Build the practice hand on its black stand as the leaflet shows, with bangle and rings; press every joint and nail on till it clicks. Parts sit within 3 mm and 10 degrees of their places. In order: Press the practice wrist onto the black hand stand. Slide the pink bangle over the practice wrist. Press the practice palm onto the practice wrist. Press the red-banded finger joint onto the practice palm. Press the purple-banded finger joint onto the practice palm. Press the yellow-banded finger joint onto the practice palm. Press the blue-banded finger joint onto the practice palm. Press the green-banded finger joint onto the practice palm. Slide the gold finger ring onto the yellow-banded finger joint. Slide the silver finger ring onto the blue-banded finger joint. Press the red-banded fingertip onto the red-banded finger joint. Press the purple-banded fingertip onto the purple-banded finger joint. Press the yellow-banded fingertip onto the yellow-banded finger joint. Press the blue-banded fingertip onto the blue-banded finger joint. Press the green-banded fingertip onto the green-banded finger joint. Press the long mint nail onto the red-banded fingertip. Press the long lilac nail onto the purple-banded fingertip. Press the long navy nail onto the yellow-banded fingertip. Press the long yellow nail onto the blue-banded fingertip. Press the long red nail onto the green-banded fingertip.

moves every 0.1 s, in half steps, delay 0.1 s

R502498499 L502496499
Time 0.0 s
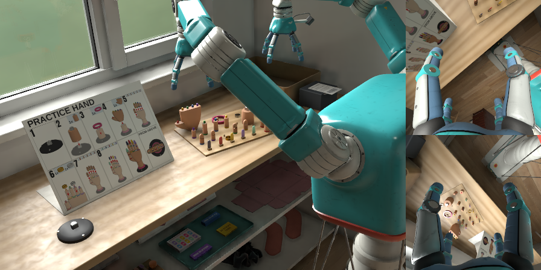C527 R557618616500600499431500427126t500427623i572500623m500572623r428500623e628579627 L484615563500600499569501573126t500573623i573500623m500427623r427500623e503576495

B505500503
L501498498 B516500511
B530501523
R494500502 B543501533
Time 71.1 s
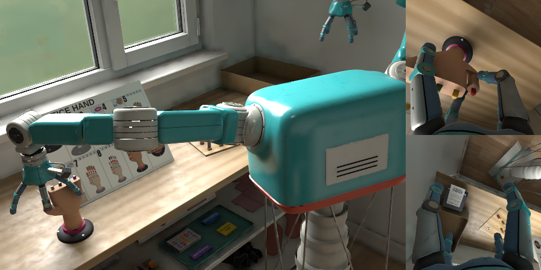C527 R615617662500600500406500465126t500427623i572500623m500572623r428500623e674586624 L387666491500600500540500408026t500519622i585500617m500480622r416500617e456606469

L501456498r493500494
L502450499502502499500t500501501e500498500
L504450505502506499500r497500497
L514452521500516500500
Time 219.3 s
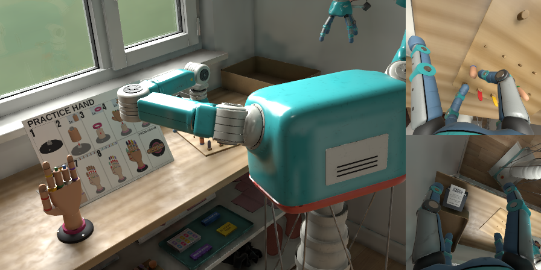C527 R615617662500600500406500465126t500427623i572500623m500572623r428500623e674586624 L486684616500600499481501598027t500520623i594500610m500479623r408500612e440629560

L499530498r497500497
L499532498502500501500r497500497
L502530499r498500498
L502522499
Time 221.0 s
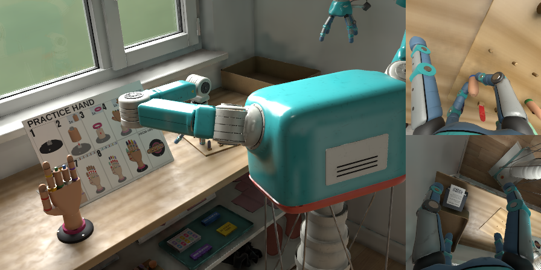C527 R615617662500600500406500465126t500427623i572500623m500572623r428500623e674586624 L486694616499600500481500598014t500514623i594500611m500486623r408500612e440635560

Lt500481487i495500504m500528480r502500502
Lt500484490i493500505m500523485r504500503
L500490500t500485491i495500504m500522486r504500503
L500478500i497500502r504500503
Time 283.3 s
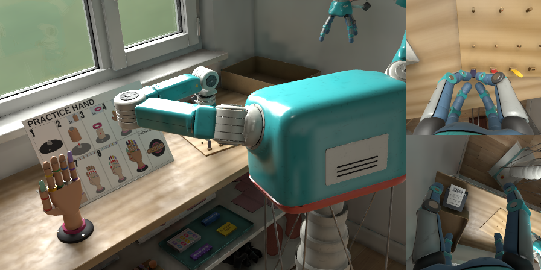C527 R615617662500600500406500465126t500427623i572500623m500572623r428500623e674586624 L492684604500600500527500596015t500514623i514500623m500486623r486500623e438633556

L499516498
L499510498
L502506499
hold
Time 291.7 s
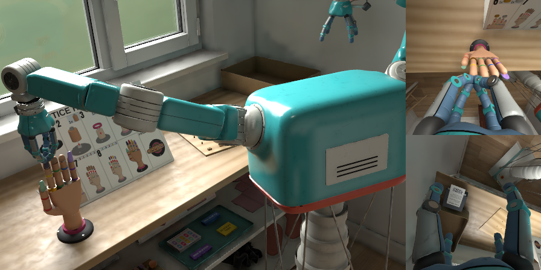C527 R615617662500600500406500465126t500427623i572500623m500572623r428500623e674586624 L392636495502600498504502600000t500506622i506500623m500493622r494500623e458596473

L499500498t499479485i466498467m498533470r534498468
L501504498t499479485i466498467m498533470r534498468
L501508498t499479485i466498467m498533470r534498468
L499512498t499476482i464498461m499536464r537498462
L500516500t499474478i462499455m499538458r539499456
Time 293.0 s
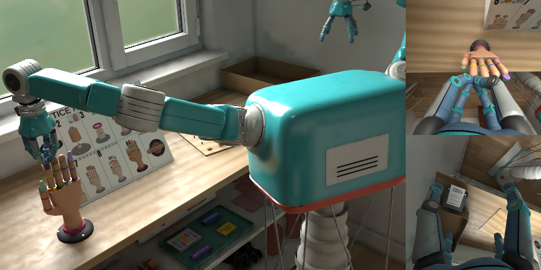C527 R615618662500600500406500465126t500427623i572500623m500572623r428500623e674586624 L392636495501600498503502600000t500505621i506500622m500493622r494500622e459596473

hold
hold
L500504500t500476480i466500466m500534467r535500466
L500502500t500491494i486500491m500514491r515500491
Lt500501500i501500500m500499500r499500500
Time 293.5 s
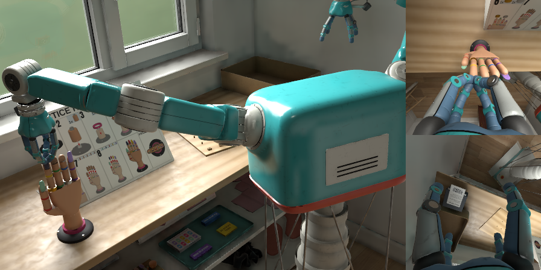C527 R615617662500600500406500465126t500427623i572500623m500572623r428500623e674586624 L392636495501600498503502600000t500506622i506500622m500493622r494500623e459596473

Lt500502500i502500500m500498500r498500500
L500502500t500502500i503500500m500497500r497500500
L500500500t500503500i504500500m500497500r497500500
L499486498t500506500i506500500m500495500r494500500
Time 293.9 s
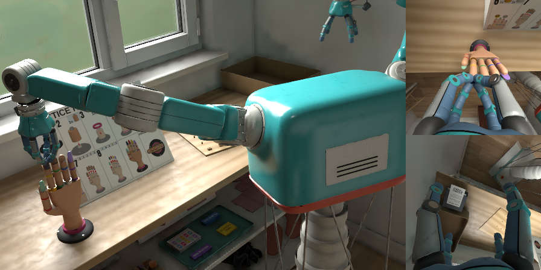C527 R615617662500600500406500465126t500427623i572500623m500572623r428500623e674586624 L392636495501600498504502600006t500509622i509500623m500489622r490500623e459596473

L502470499t500507500i506500500
L508458506t500504501i504500500
L520456517t500501501m500499501r498500500
L541472540500502500500
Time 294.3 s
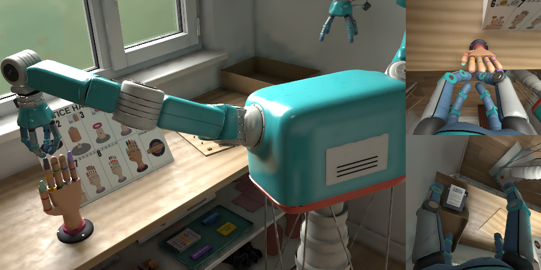C527 R615617662500600500406500465126t500427623i572500623m500572623r428500623e674586624 L393630496501600498504502600017t500515623i514500623m500485622r485500623e459594474

L563492561500504500500e524494481
L572510571500504500500
L573520573
L575524572502504499500
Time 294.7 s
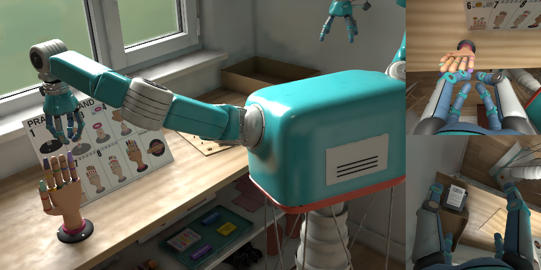C527 R615617662500600500406500465126t500427623i572500623m500572623r428500623e674586624 L407630510501600498506502600016t500515623i515500623m500485623r485500623e463593471

L575528574
L573528573502504499500
L573528573e493502504
L573528573502504499500e486504508
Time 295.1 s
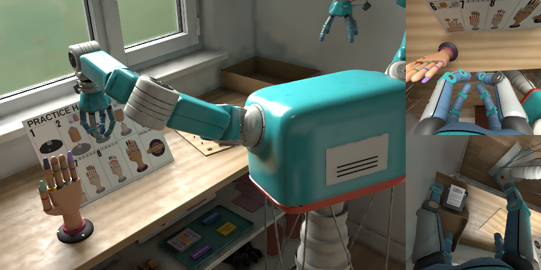C527 R615617662500600500406500465126t500427623i572500623m500572623r428500623e674586624 L423636526500600498509502600016t500515623i515500623m500485623r485500623e466592469

L573528573502506499500e480502516
L572528571e472502525
L573528573500504500500
L573528573502506499500
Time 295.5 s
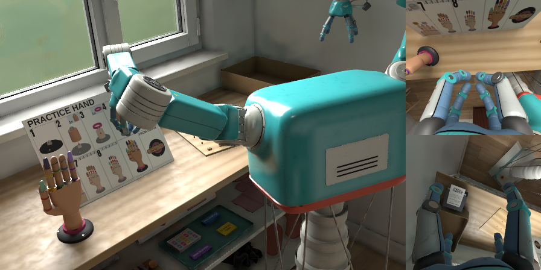C527 R615617662500600500406500465126t500427623i572500623m500572623r428500623e674586624 L439643542500600498512502599016t500515623i515500623m500485623r485500623e462592473

L572528571
L573528573500504500500
L573530573500504500500
L573530573501504498500
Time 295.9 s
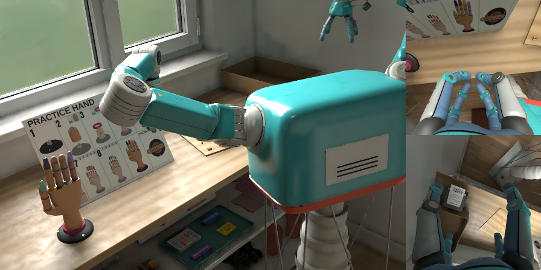C527 R615617662500600500406500465126t500427623i572500623m500572623r428500623e674586624 L455650558500600498516502599016t500515623i515500623m500485623r485500623e450595485

L575528572502504499500
L573528573500504500500e433594644
L573528573500504500500
L575528574500504500500
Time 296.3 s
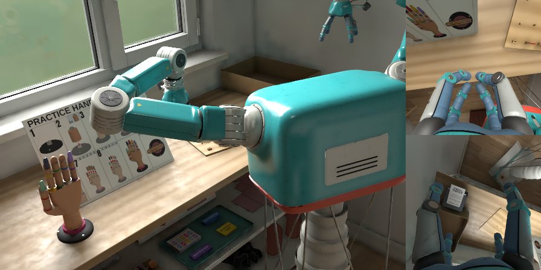C527 R615617662500600500406500465126t500427623i572500623m500572623r428500623e674586624 L471656574500600499519501598016t500515623i515500623m500485623r485500623e433613511

L575530572502504499500
L575530572502504499500
L575528572500504500500e532516618
L575528572500504500500e542508609
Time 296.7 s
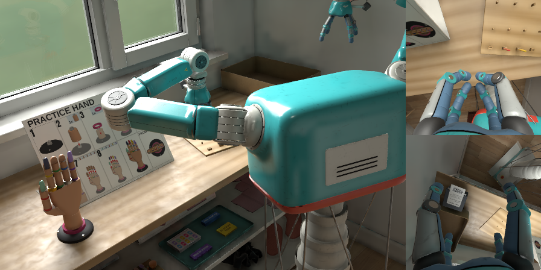C527 R615617662500600500406500465126t500427623i572500623m500572623r428500623e674586624 L488663591500600499522501597016t500515623i515500623m500485623r485500623e433626543

L574530570502504499500e548520601
L571534567502504499500
L566534564502504499500
L555536555
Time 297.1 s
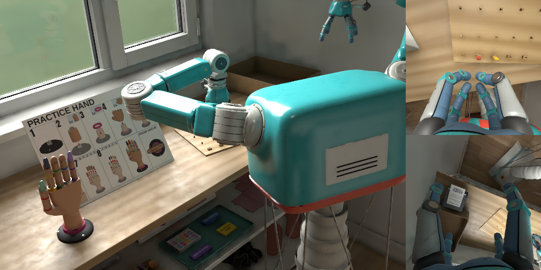C527 R615618662500600500406500465126t500427623i572500623m500572623r428500623e674586624 L504671606500600499525501597016t500515623i515500623m500485623r485500623e443630565

L546538545502502499500
L532538530
L520534517
L508526506501502502500
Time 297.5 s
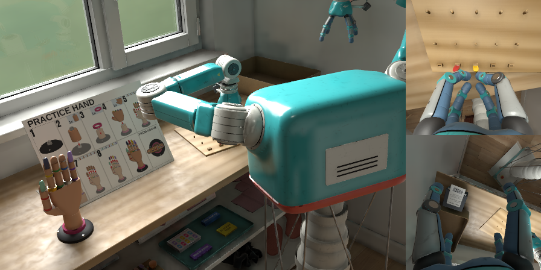C527 R615618662500600500406500465126t500427623i572500623m500572623r428500623e674586624 L513680615500600499526501596016t500515623i515500623m500485623r485500623e452635576

L502518501
L502508499
hold
hold
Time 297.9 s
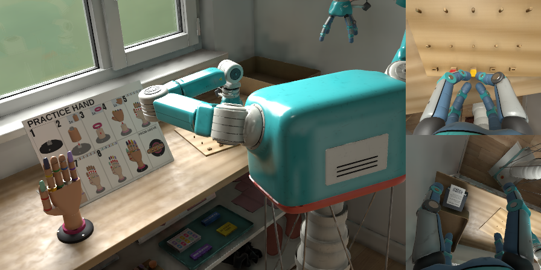C527 R615617662500600500406500465126t500427623i572500623m500572623r428500623e674586624 L513683616499600499527501596016t500515623i515500623m500485623r485500623e453638577

L501506498
L501514498
L499516498
L499514498
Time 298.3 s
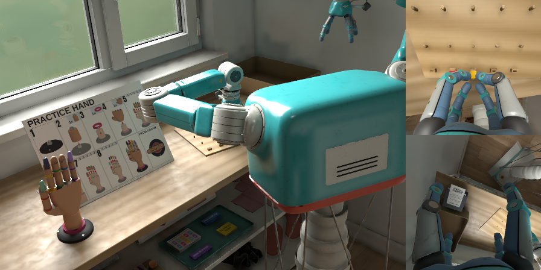C527 R615617662500600500406500465126t500427623i572500623m500572623r428500623e674586624 L513686616499600500527501596016t500515623i515500623m500485623r485500623e453639577

L499512498
L501506498
L502502499
hold
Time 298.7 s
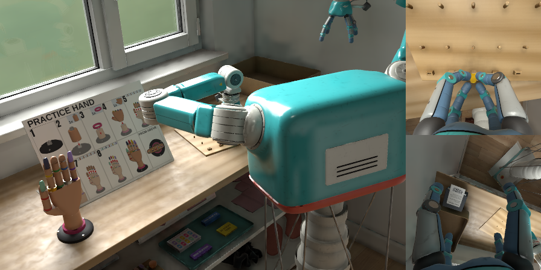C527 R615617662500600500406500465126t500427623i572500623m500572623r428500623e674586624 L513688616499600500527501596016t500515623i515500623m500485623r485500623e453640577

hold
L499496498
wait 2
Lt500495500i496500500m500505500r505500500
hold
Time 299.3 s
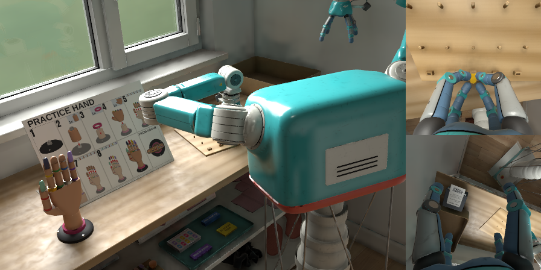C527 R615617662500600500406500465126t500427623i572500623m500572623r428500623e674586624 L513688616499600500527501596016t500514623i515500623m500485623r485500623e453640577

Lt500495500i496500500m500506500r505500500
Lt500495500i495500500m500506499r505500500
Lt500495500i495500500m500506499r505500500
Lt500495500i495500500r505500500
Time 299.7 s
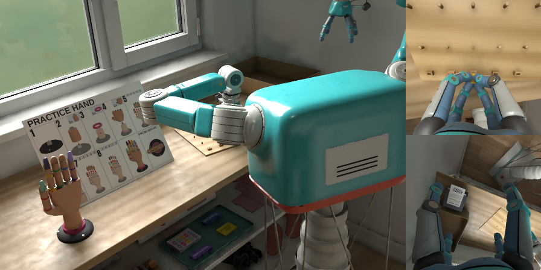C527 R615617662500600500406500465126t500427623i572500623m500572623r428500623e674586624 L513688616499600500527501596004t500509624i510500623m500491624r490500624e453640577

Lt500493495i490500494m500511493r511500493
Lt500480484i472500477m500530476r529500476
Lt500470471i461500457m500540455r540500455
Lt500469469i460500453m500541450r541500451
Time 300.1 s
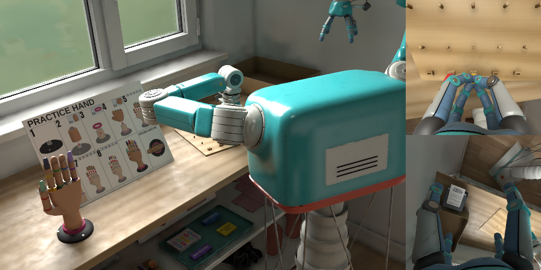C527 R615617662500600500406500465126t500427623i572500623m500572623r428500623e674586624 L513688616499600500527501596000t500506622i507500622m500493623r492500623e453640577

L500490500t500470471i462500456m500541452r540500453
L500476500
L502468499
L501470498
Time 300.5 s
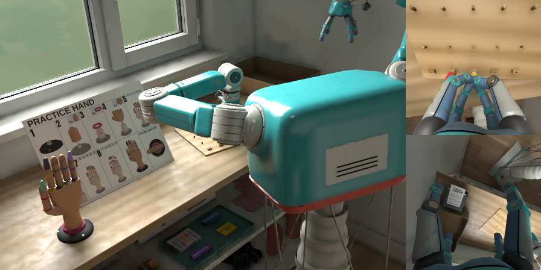C527 R615617662500600500406500465126t500427623i572500623m500572623r428500623e674586624 L513685616499600500527500596000t500505622i507500622m500493622r493500622e453639577

L501478498
L499488498
L499496498499500498500
L501498498
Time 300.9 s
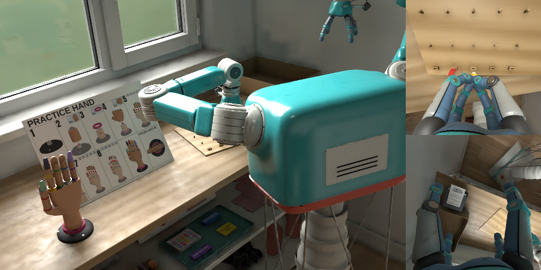C527 R615617662500600500406500465126t500427623i572500623m500572623r428500623e674586624 L513682616499600500527501596000t500505622i507500622m500493622r493500622e453637577

hold
L499490496
L496478493500498500500
L484464482
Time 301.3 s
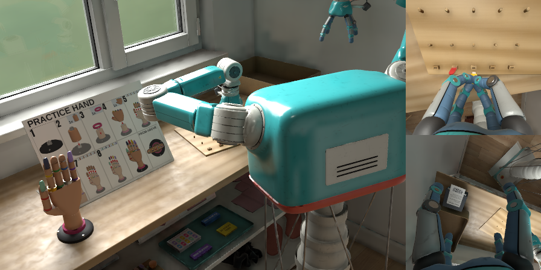C527 R615617662500600500406500465126t500427623i572500623m500572623r428500623e674586624 L513681615500600499527501596000t500505622i507500622m500493622r493500622e453637577

L465450464500498500500
L450446448500496500500
L441450438501496502500e449454431
L435454433501496502500e449442417
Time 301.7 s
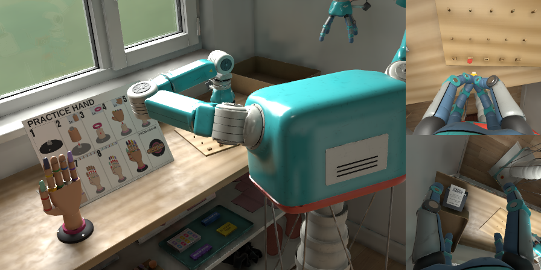C527 R615617662500600500406500465126t500427623i572500623m500572623r428500623e674586624 L504671607500600500525500597000t500505622i507500622m500493622r493500622e447632570

L435458431500496500500e450454406
L433460428498496499500e459464399
L432462428498494499500
L434462429498494501500
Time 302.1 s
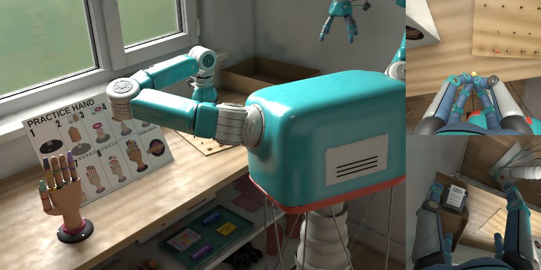C527 R615618662500600500406500465126t500427623i572500623m500572623r428500623e674586625 L489662592500600499521501598000t500505622i507500622m500493622r493500622e436621549

L434462429498496501500
L432462430498496501500t500471473i462499456
L432462430500494500500
L434464429500494500500
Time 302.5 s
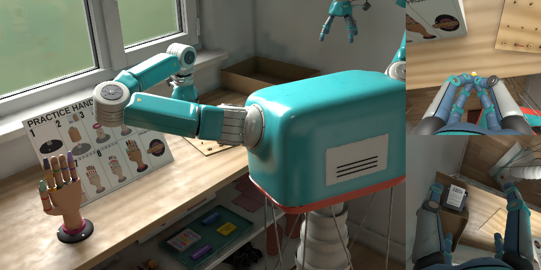C527 R615617662500600500406500465126t500427623i572500623m500572623r428500623e674586624 L474655577500600499517501598000t500505622i507500622m500493622r493500622e432613523

L432464430498494501500
L432462430498494501500
L432462430499494502500
L432462428499494502500
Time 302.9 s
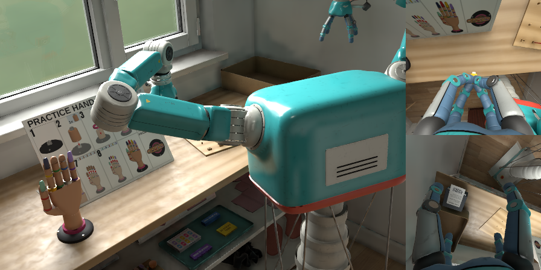C527 R615617662500600500406500465126t500427623i572500623m500572623r428500623e674586624 L459647562500600498513502599000t500505622i507500622m500493622r493500622e440603496

L432462430500494500500
L432462430500496500500
L432462430498496501500
L432462428498494501500
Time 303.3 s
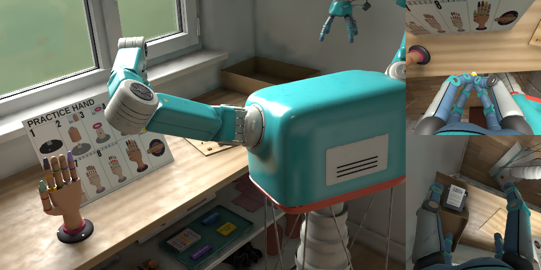C527 R615617662500600500406500465126t500427623i572500623m500572623r428500623e674586624 L444639546500600498509502600000t500505622i507500622m500493622r493500622e454597478

L432464430499494502500
L432464430499494502500
L432464430e514504484
L432464430500496500500
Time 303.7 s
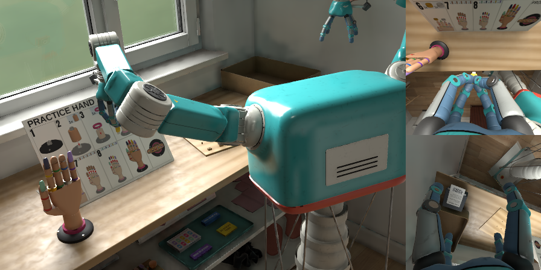C527 R615617662500600500406500465126t500427623i572500623m500572623r428500623e674586624 L429631531499600497504503600000t500505622i507500622m500493622r493500622e462595470

L432464430500494500500
L432464430498494501500
L432468430
L433476432499496502500
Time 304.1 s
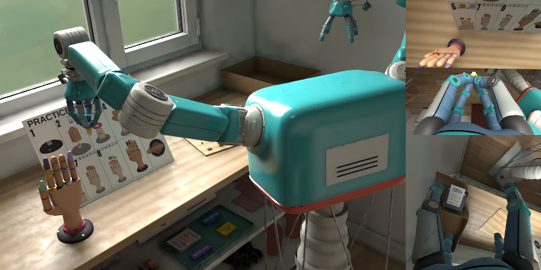C527 R615617662500600500406500465126t500427623i572500623m500572623r428500623e674586624 L414624516500600497501503600000t500505622i507500622m500493622r493500622e463596469

L438486435t499471473i462499455r540499452
L450502448498498501500
L468522468498498501500
L485536484
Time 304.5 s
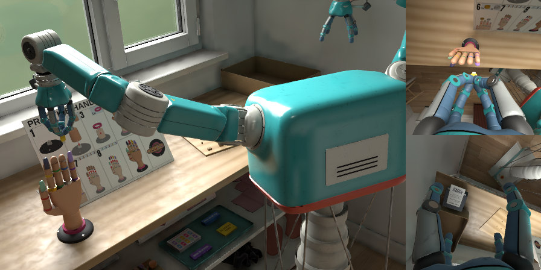C527 R615617662500600500406500465126t500427623i572500623m500572623r428500623e674586624 L402623503500600497499503600000t500505622i507500622m500493622r493500622e460596471

L496538493t499471473i462499455r540499452
L500532500t499471473i462499455r540499452
L501522502t499471473i462499455m499540451r540499452
L500512500t499471473i462499455m499540451r540499452
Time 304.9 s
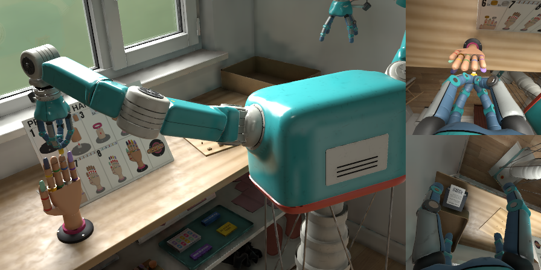C527 R615617662500600500406500465126t500427623i572500623m500572623r428500623e674586624 L400631502500600496498504600000t500505622i507500622m500493622r493500622e461597470

Lt499471473i462499455m499540451r540499452
Lt499471473i462499455m499540452r540499452
Lt499471473i462499455m499540452r540499452
Lt499471473i462499455m499540452r540499452
L500500500i462499455m499540451r540499452
Lt499471474i462499456m499540452r540499452
L500502500t499471474i462499456m499540452r540499452
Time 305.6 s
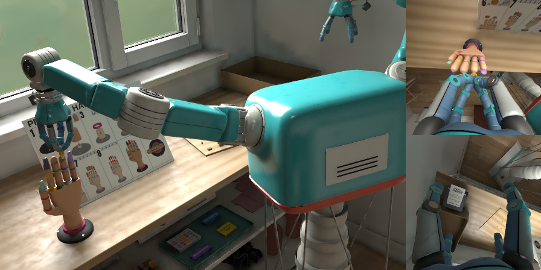C527 R615617662500600500406500465126t500427623i572500623m500572623r428500623e674586624 L400632502499600496498504600000t500505622i507500622m500493622r493500622e462597469

L498502501t499471474i462499456m499540452r540499452
L498502501t499471474i462499456m499540452r540499452
L498502501501502502500t499471474i462499456m499540452r540499452
L500502500t499471474i462499456m499540452r540499452
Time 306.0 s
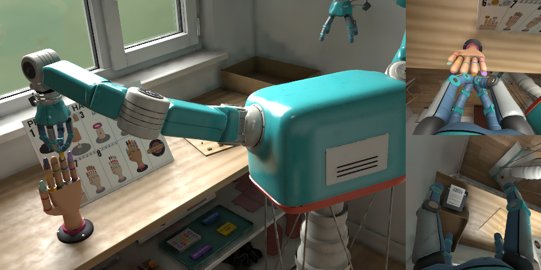C527 R615617662500600500406500465126t500427623i572500623m500572623r428500623e674586624 L400633502499600496498504600000t500505622i507500622m500493622r493500622e461597469

L500502500500500500500t499471474i462499456m499540452r540499452
L500502500t499472474i462499456m499540452r540499452
L500502500t499472474i462499456m499540452r540499452
Lt499472474i462498456m499540452r540499452
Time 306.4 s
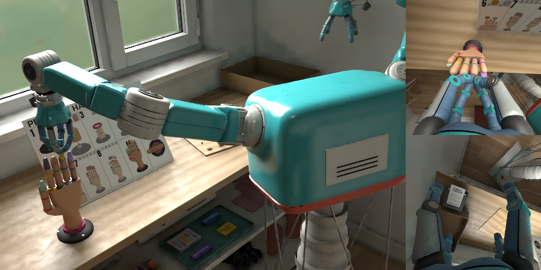C527 R615617662500600500406500465126t500427623i572500623m500572623r428500623e674586624 L400634503499600496499504600000t500505622i507500622m500494622r493500622e461597469

L499502498t499472474i462498455m499540451r540499451
L499504498t499472474i462498455m499540451r540499451
L500504500t499472474i462498456m499540452r540499452
L500502500t499472474i462498456m499540452r540499452
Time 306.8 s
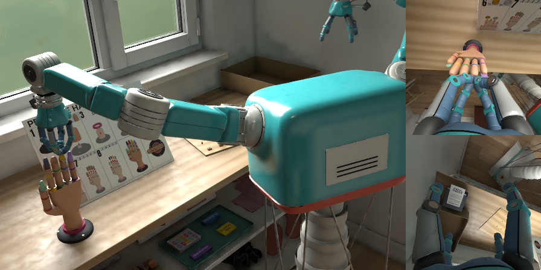C527 R615617662500600500406500465126t500427623i572500623m500572623r428500623e674586624 L400635503499600496499504600000t500505622i507500622m500494622r493500622e461597469

Lt499472474i462498455m499540451r540499451
Lt499472474i462498455m499540451r540499451
Lt499472474i462498455m499540451r540499451
Lt499472474i462498456m499540452r540499451
L502500499t499472474i462498456m499540452r540499451
L501504498t499472474i462498455m499540451r540499451
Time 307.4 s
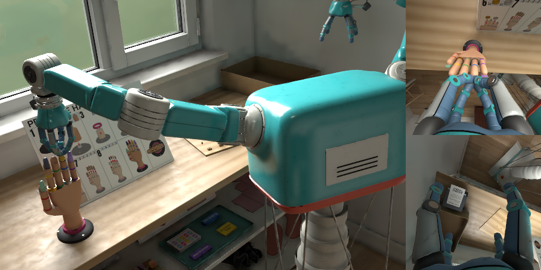C527 R615617662500600500406500465126t500427623i572500623m500572623r428500623e674586624 L400636503499600496499504600000t500505622i507500622m500494622r493500622e461598469

L499508498t499472475i462498456m499540452r540499452
L500514500t499472475i462498456m499540452r540499452
L500518500t499472474i462498456m499540452r540498452
L498520499t499472474i462498456m499540452r540498452
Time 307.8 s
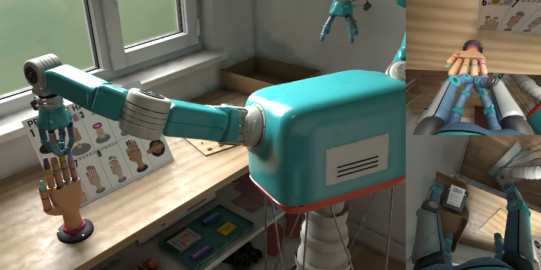C527 R616617662500600500406500465126t500427623i572500623m500572623r428500623e674586624 L400636503498600497499503600000t500505622i507500621m500494622r493500622e462598469

L498522499t500470471i462500455m500540453r540500454
hold
L496516499
L496508501
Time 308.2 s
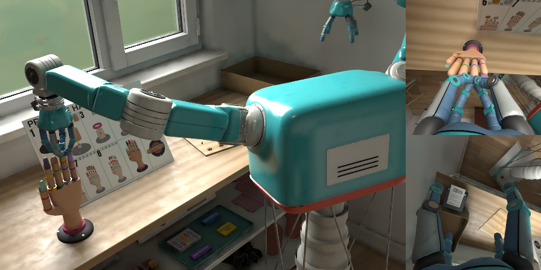C527 R616618662500600500406500465126t500427623i572500623m500572623r428500623e674586624 L400636502498600497499503600000t500505621i507500621m500494622r493500622e462598468

L498504501
hold
hold
L499502498t500483487i476500481m500526480r526500480
L498500501t500501500i499500500m500501500r501500500
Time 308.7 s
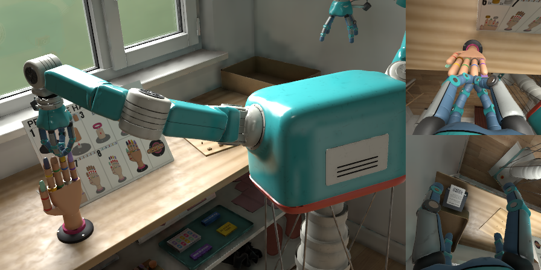C527 R615617662500600500406500465126t500427623i572500623m500572623r428500623e674586624 L400636502499600497499503600000t500505621i507500621m500494622r493500622e462597469

Lt500501500i501500500m500499500r499500500
Lt500502500i502500500m500498500r498500500
L499502498t500503499i503500499m500497499r497500499
L499500498i503500499m500497499r497500499
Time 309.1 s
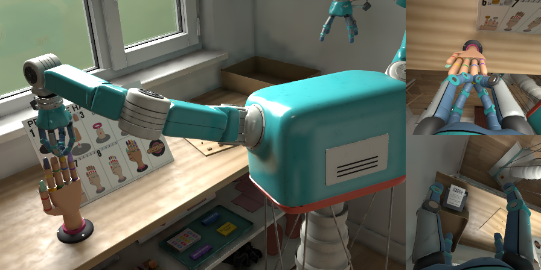C527 R615617662500600500406500465126t500427623i572500623m500572623r428500623e674586624 L400636503499600497499503600003t500508622i509500622m500491623r490500623e462597469

L501486498t500503500i503500500
L502472499i501500500
L505460505i501500501m500498501
L514458513500502500500t500502501i502500501m500498501r498500501
